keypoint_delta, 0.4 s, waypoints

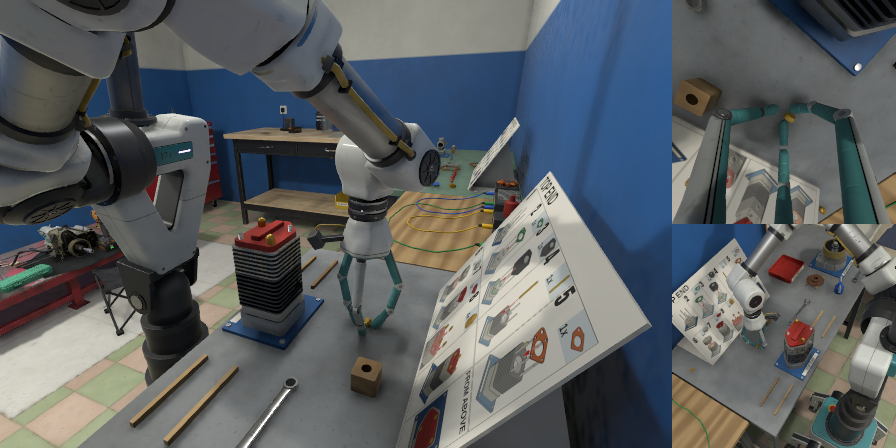R 43 381 493, -1 100 0, 32 0 95, 20, tips 0 -15 199, 14 8 199, -15 8 199. Camera 392, -1 36 93, 100 2 0

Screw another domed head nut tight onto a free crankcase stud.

R499501500507500518494500480t500506499i494497499m505497499
